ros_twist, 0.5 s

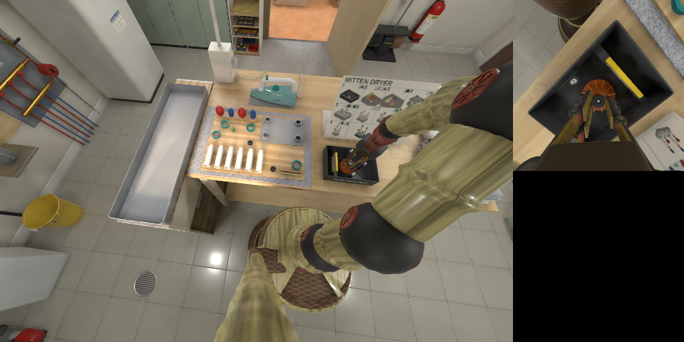R 416 -245 55, 0 0 -100, 71 70 0, 26. Base. Camera 33 192 802, 38 2 -92, 6 -100 0

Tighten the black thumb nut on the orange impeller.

twist: {linear: {x: 0.000, y: 0.000, z: -0.002}, angular: {x: 0.00, y: -0.01, z: -1.44}}
gripper: {position: 0.000}
cmd_vel: {linear: {x: 0.000, y: 0.000}, angular: {z: 0.000}}
